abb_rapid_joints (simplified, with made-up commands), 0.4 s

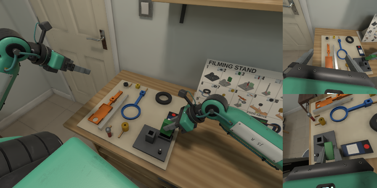R joints 65 16 -75 102 -93 67 -17, 463 145 107, -21 60 -77, 98 15 -15, 24. L joints -34 56 76 134 -95 87 9, 375 536 309, 74 -5 -67, -6 -100 1, 110. Torso joints 602. Base. Head 34 42. Camera 122 50 599, 61 42 -68, 56 -83 0
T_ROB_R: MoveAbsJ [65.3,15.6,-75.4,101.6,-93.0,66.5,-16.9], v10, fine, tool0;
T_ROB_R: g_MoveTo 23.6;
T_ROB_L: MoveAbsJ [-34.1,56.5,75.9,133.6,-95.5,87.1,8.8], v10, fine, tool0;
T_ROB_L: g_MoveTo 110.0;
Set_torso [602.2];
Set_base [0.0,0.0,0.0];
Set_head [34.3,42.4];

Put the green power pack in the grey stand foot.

T_ROB_R: MoveAbsJ [64.9,15.8,-75.6,101.7,-93.3,66.3,-17.0], v10, fine, tool0;
T_ROB_R: g_MoveTo 0.0;
Set_base [0.1,-0.1,0.0];
